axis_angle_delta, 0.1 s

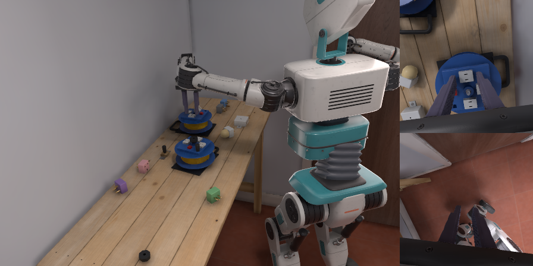R 329 -259 160, 0 0 -100, -87 -50 0, 25. L 520 435 118, 0 0 -100, 59 80 0, 44. Base. Camera -960 732 794, 86 -19 -47, -25 -97 -7

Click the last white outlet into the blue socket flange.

right position: 0.0 0.0 0.0
left position: 0.0 0.0 -0.4
base: 0.0 0.0 0.0
